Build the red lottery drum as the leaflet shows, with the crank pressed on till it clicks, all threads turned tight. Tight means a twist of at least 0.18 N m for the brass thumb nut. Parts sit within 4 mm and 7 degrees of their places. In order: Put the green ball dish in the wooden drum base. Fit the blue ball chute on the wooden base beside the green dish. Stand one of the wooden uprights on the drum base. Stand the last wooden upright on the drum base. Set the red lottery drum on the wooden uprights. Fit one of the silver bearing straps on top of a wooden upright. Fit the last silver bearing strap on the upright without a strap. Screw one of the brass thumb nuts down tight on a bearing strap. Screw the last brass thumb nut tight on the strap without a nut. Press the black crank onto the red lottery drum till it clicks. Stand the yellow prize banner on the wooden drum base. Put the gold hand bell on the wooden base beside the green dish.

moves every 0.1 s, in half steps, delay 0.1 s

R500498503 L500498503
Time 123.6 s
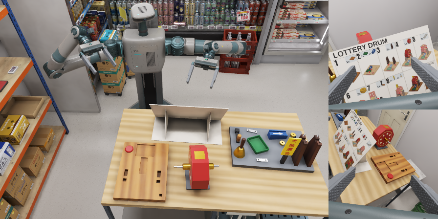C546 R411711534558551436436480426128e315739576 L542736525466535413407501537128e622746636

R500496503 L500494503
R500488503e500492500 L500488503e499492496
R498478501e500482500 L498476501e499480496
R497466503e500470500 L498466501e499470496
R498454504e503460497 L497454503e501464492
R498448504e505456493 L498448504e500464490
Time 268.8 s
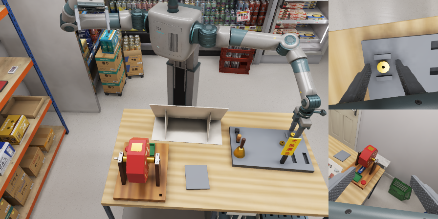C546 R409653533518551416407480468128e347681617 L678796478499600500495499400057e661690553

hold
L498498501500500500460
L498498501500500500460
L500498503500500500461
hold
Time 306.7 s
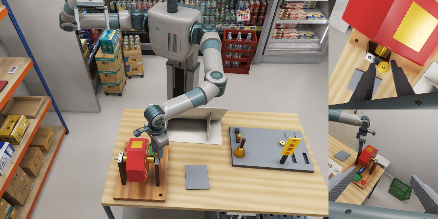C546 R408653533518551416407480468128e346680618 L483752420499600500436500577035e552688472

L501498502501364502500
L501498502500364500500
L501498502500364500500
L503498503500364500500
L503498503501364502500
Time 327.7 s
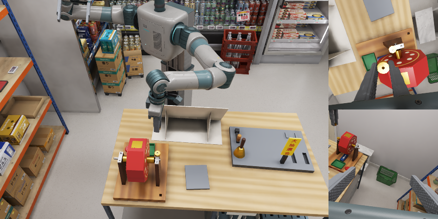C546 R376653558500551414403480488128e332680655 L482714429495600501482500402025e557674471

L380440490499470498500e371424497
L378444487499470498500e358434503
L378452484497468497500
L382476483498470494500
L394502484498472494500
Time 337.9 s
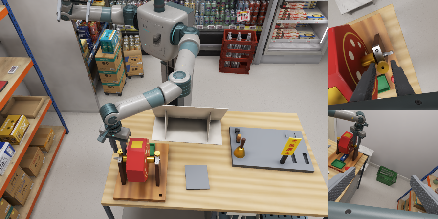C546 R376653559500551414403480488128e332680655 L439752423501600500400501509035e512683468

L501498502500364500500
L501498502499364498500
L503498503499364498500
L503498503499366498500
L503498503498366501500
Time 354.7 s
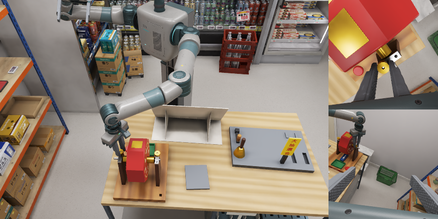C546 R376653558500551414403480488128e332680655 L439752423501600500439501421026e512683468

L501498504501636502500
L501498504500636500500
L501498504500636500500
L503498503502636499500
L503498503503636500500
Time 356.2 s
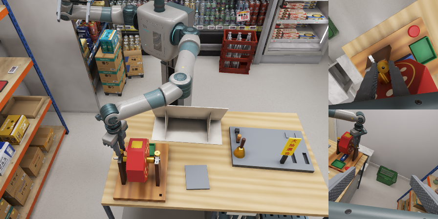C546 R376653558500551414403480488128e332680655 L439752423501600500552500586025e512685468

L502496506503634500500
L502496506502636499500
L504496505502636499500
L503496503502636499500
L503496503502636499500
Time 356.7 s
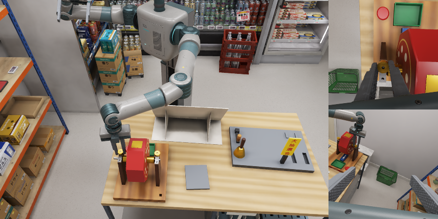C546 R376653558500551414403480488128e332680655 L439752423500600500600500502025e512685468

L503496503502636499500
L503496503502628499510
L503496503502590499500
hold
hold
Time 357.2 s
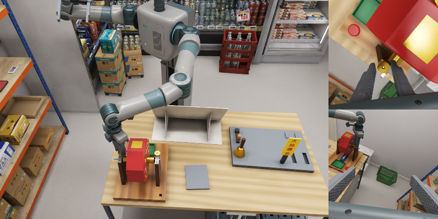C546 R376653559500551414403480488128e332680655 L439752423500600500565500424035e512686468

L503500503500496500500
L503500503500456500500
L503498503500412500500
L504496502499380498500e490492503
L501498502499368498500
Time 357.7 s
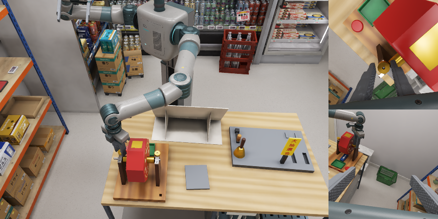C546 R376653559500551414403480488128e332680655 L439752423501600500584500446035e512686468

L501498502497366500500
L501498502498364501500
L501496502498364501500
L504496502500364500500
L503498503500364500500
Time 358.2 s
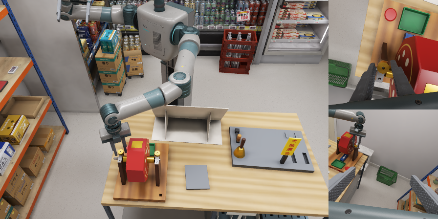C546 R376653559500551414403480488128e332680655 L439752423501600500586499551035e512685468

L503498503500364500500
L501498502498366501500
L501498502497366500500
L501498502497364500500
L503498503499364498500
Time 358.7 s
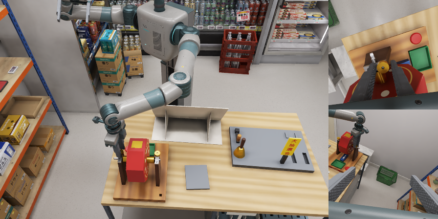C546 R376653559500551414403480488128e332680655 L439752423501600500503500600035e512685468

L503498503500364500500
L503498503500364500500
L501498502498364501500
L503498500497364500500e491492502
L503498500497366500500
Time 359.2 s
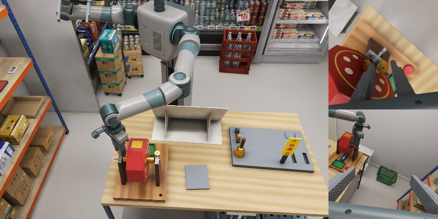C546 R375653559500551414403480488128e332680655 L439752423501600500422500563035e512685468

L503498503499366498500
L503498503500366500500
L503498503500364500500
L501498502500364500500
L503498503499364498500
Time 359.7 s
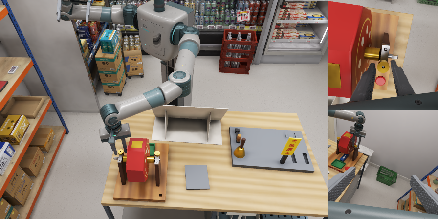C546 R375653559500551414403480488128e332680655 L439752423501600501409501459035e512683468

L503498503499364498500
L503498503497364500500
L501498502497364500500
L503498500498372501500
L503498500500410500500
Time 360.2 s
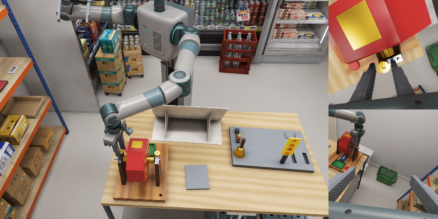C546 R376653559500551414403480488128e332680655 L439752423501600500486500401035e512683468

hold
L503498503500484500500
L503498503500496500484
hold
hold
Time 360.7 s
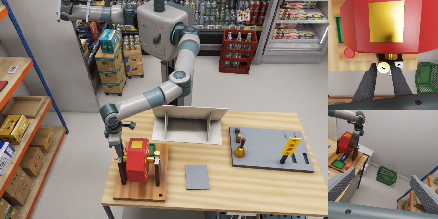C546 R375653559500551414403480488128e332680655 L439752423501600500507500400026e512683468

hold
hold
hold
L503498503500546500490
L503498503500592500500
L503498503501626502500
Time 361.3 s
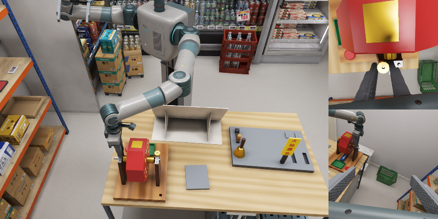C546 R376653558500551414403480488128e332680655 L439752423501600500494500400026e512683468

L503498503501634502500
L503498503501636502500
L503498503500636500500
L503498503500636500500
L503498503500638500500
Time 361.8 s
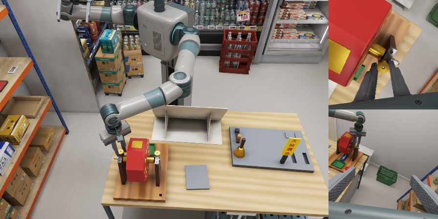C546 R376653558500551414403480488128e332680655 L439752423500600500413500451026e512684468

L503498503502638499500e487500503
L503498503502638499500
L503498503503636500500
L503498503501636502500
L503498503501636502500
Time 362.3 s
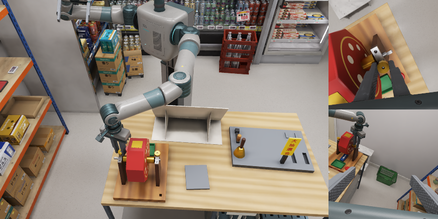C546 R375653559500551414403480488128e332680655 L439752423501600500418500557026e512684468

L503498503501638502500
L503498503500638500500
L500498503500632500500
L501496504500612500500
L501496504502588499500
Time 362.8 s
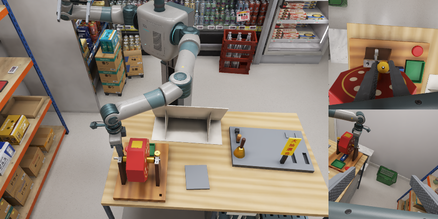C546 R376653558500551414403480488128e332680655 L439752423501600500494500600025e512685468

L503498503500494500500
hold
hold
hold
hold
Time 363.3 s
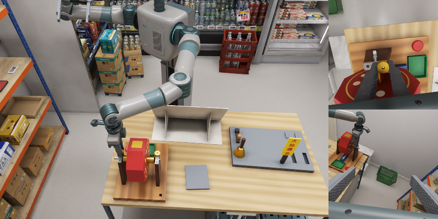C546 R376653559500551414403480488128e332680655 L439752423501600500501500600025e512685468

L503498503500514500500
L503498503500530500500
L503498503500532500500
hold
hold
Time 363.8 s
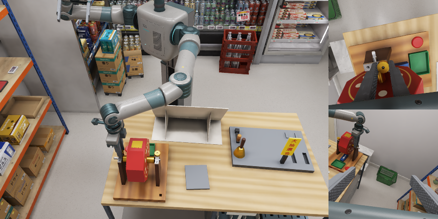C546 R376653559500551414403480488128e332680655 L439752423501600500512500599025e512685468

hold
hold
L501498502500504500516
hold
hold
L503498503
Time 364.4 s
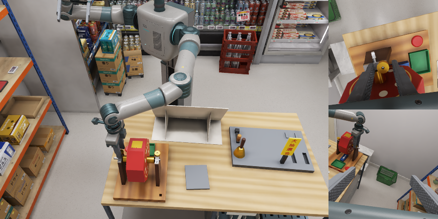C546 R376653559500551414403480488128e332680655 L439752423501600500515500599041e512685468

hold
hold
hold
L503476500
L501450502
L501414502
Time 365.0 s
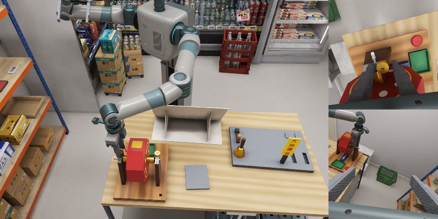C546 R376653558500551414403480488128e332680655 L439750423501600500515500599041e512684468

L503392503
L503374503
L503370503
L503378503
L503394503
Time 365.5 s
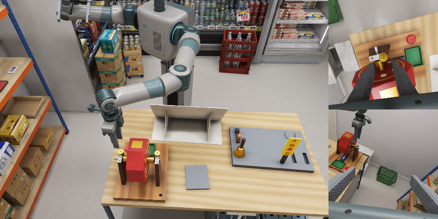C546 R376653559500551414403480488128e332680655 L439727423501600500515500599041e509671470

L503416503
L501436502
L503462503
hold
hold
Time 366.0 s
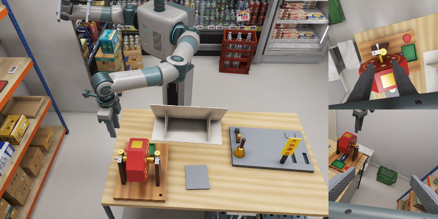C546 R375653559500551414403480488128e332680655 L439712423501600500515500599041e507665472

hold
hold
B500500506
B500500516
B500500527
B500500537
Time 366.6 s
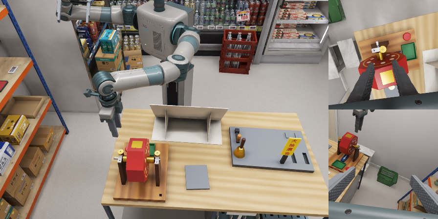C546 R377653557502551414403480486128e332680652 L443711422501600499513500599041e510665472

B500500548
B500500557
B500500564
B500500571
B500500576
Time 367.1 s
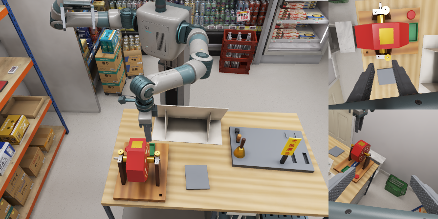C546 R392653535518551416407480469128e330680621 L482712416501600500495500600041e538665477

B500500579
B500500580
B500500580
B500500578
B500500575
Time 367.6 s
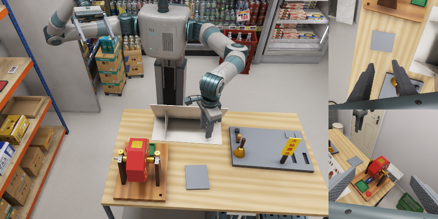C546 R426653507543551425422480441128e341680565 L549712422501600500464500593041e586665500

B500500570
B500500563
B500500554
B500500545
B500500536
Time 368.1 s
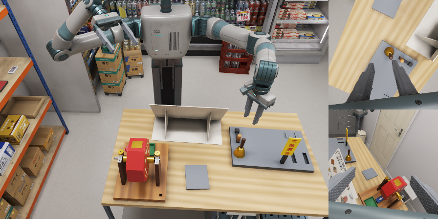C546 R453653495558551437437480425128e356680536 L592712438501600500444500583041e608665520

B500500525
B500500513
hold
hold
hold
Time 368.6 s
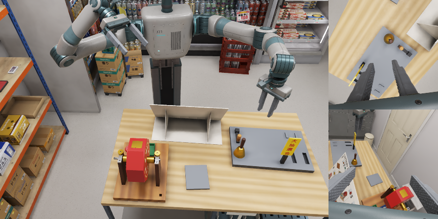C546 R464653492563551441443480421128e363680525 L607712447501600500438500578041e616665529

hold
hold
hold
L499518511497502505510
L497540518492504512500
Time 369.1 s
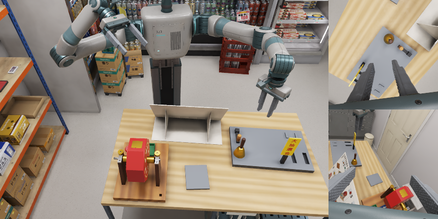C546 R464653492563551441443480421128e363680526 L606712446501600500438500578041e616665529

L494570528487508521500
L495588535483510530500
L493604542481512534500
L493610545479512538500
L491614546479512538500
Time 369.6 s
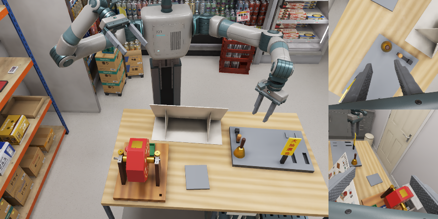C546 R463653492563551441443480421128e363680526 L605726451486599492443499582051e632676539

L488614546478512539500
L488612546479512538500
L490606544480512535500
L492594540481512534500
L492582535483510530500
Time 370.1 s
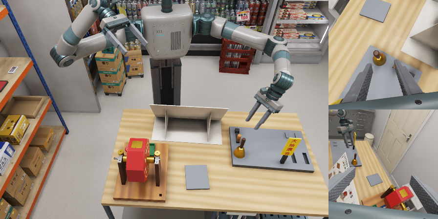C546 R464653492563551441443480421128e363680526 L603751461459589479451498587051e648696558

L493576532485508526500
L493572532486508524500
L493572532486508524500e509550539
L494568531486508524500e505548535
L496558527487506521500e502542524
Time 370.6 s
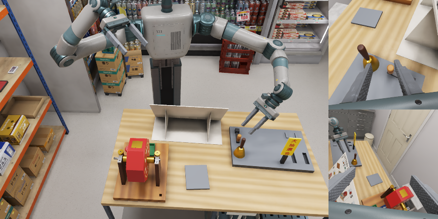C546 R464653492563551441443480421128e363680526 L601770468439575473458499591051e653711572

L497546521490506516500
L496526514
L496512508498502504500
L497500503498500501500
hold
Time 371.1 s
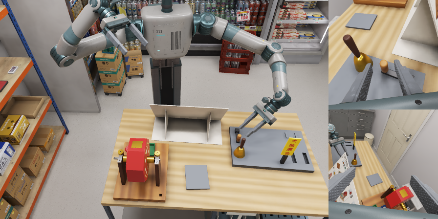C546 R464653492563551441443480421128e363680526 L601778471432567471461500592051e653715575

hold
L489514499
L478532495
L470546491
L471546490
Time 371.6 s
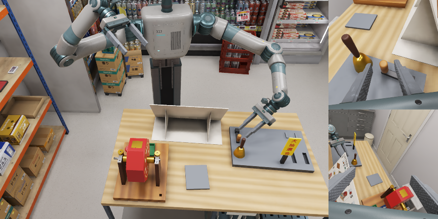C546 R464653492563551441443480421128e363680526 L600780471432567471461500592051e653716574

L474540490500500500500
L476534493
L485522497
hold
hold
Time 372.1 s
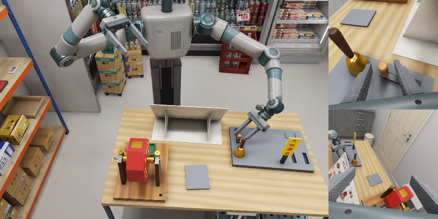C546 R464653492563551441443480421128e363680526 L594789469431567471461500592051e649721570

hold
L500498503500500500460
L500498503500500500460
L500498503500500500461
hold
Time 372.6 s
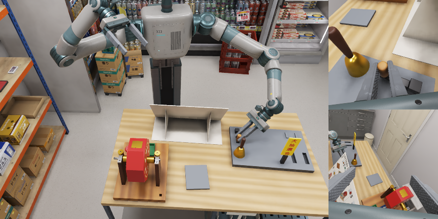C546 R464653492563551441443480421128e363680526 L594789469431567471461500592020e649722570

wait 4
L500496500
hold
hold
hold
L498498501
hold
R501500502500500500460 L498494501
R514512499502504499460 L496476501
R532526495503510497460 L487454497500498500500
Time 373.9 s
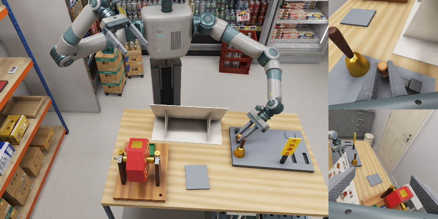C546 R464653492563551441443480421126e363680526 L594789468431567471461500592020e649722570

R556546490506518495460 L470430489502494499500
R574560486508524494460 L451414481502492499500
R587572483509528492500 L434404474503490497500
R593576481509530492500 L426400470503488497500
R596578481509530492500 L421398467502488499500
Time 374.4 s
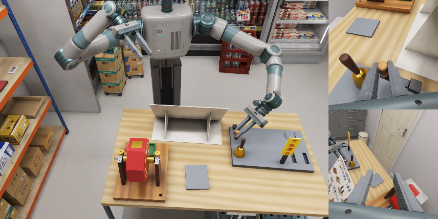C546 R478665488556552435430486430048e377680514 L586773465434568469457499590020e650714567

R597578482509530492500 L419398468500488497500e487452456
R597578482509530492500e615502439 L418398469500488497500e483448451
R595578484511530494500e609488450 L416398471502488499500
R593578483511530494500e602474460 L413398470502488499500
R591576485509528492500e598468468 L415402472503490497500
